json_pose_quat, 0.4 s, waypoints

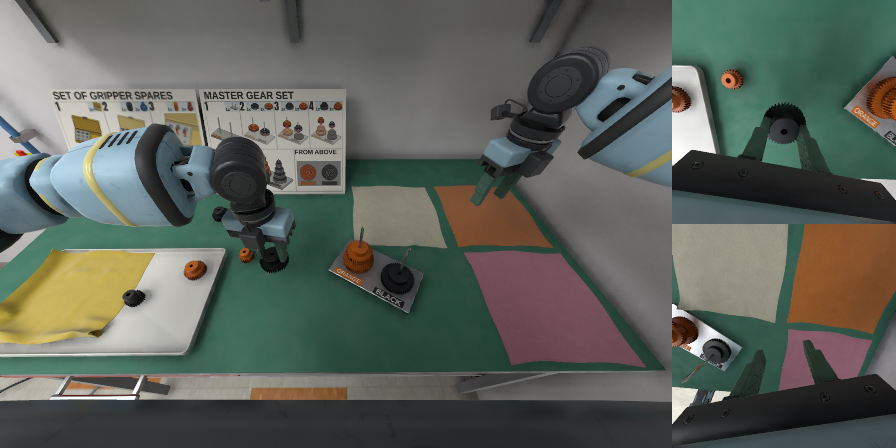R 544 -318 1001, 0 0 -100, 35 -94 0, 53. L 456 135 915, -1 0 -100, -17 -98 0, 37. Base. Head 0 49. Camera 191 0 1310, 66 0 -75, 0 -100 0
{"right": {"position": [0.544, -0.318, 1.001], "rotation": [0.001, 0.984, 0.176, -0.001], "gripper": 0.053}, "left": {"position": [0.456, 0.135, 0.915], "rotation": [0.002, 0.996, -0.087, -0.003], "gripper": 0.037}, "base": [0.000, 0.000, 0.000], "head": [0.001, 0.849]}

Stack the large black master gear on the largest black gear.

{"right": {"position": [0.544, -0.318, 1.003], "rotation": [0.001, 0.984, 0.175, 0.000]}, "left": {"position": [0.442, 0.035, 1.003], "gripper": 0.000}, "head": [0.000, 0.848]}
